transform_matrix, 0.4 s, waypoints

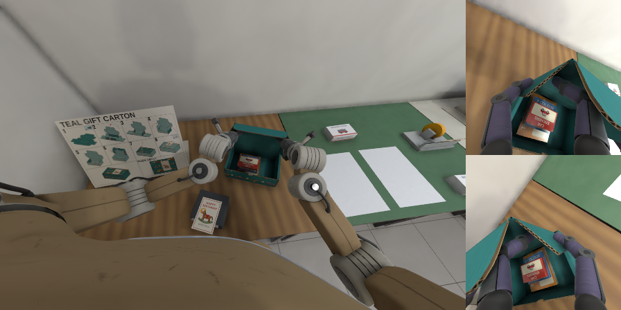R 518 -89 160, 72 12 -68, -35 -79 -50, 31, tips 0 -23 146, 0 24 147. L 517 125 161, 78 -4 -62, 36 -79 50, 30, tips 0 22 146, 0 -24 147. Base. Head 14 55. Camera 86 18 657, 55 14 -82, 24 -97 0
right matrix: 0.598 -0.345 0.723 0.518 -0.598 -0.793 0.117 -0.089 0.533 -0.503 -0.681 0.160; gripper: 0.031; thumb: 0.000 -0.023 0.146; index: 0.000 0.024 0.147
left matrix: 0.510 0.360 0.781 0.517 0.615 -0.788 -0.038 0.125 0.602 0.500 -0.623 0.161; gripper: 0.030; thumb: 0.000 0.022 0.146; index: 0.000 -0.024 0.147
base: 0.000 0.000 0.000
head: 0.245 0.959

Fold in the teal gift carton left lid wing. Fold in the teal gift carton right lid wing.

right matrix: 0.636 -0.227 0.738 0.512 -0.486 -0.860 0.154 -0.082 0.600 -0.456 -0.657 0.156; gripper: 0.000; thumb: 0.000 -0.003 0.138; index: 0.000 -0.007 0.133
left matrix: 0.558 0.273 0.784 0.512 0.512 -0.856 -0.067 0.120 0.653 0.439 -0.617 0.157; gripper: 0.000; thumb: 0.000 0.002 0.138; index: 0.000 0.006 0.133
base: 0.000 0.000 -0.001
